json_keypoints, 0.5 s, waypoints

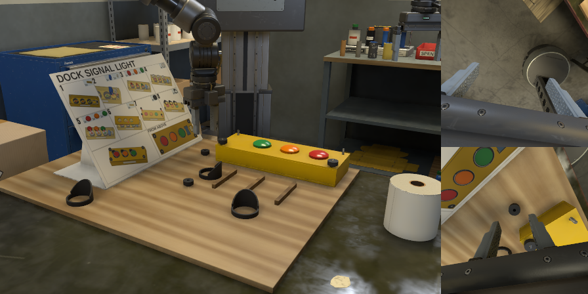R 388 -141 94, 0 0 -100, -56 83 0, 46. L 322 462 284, 0 0 -100, 0 -100 0, 110. Base. Camera 1537 -103 458, -94 1 -34, 1 100 0
{"right": {"points": [388.1, -140.4, 214.1, 406.6, -168.0, 94.1, 369.4, -113.1, 94.1]}, "left": {"points": [321.6, 462.4, 403.9, 321.5, 397.3, 284.0, 321.6, 527.3, 283.9]}, "base": [0.0, 0.0, 0.000]}

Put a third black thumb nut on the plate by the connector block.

{"right": {"points": [388.4, -140.0, 188.7, 411.0, -164.5, 68.8, 365.8, -115.9, 68.7]}}
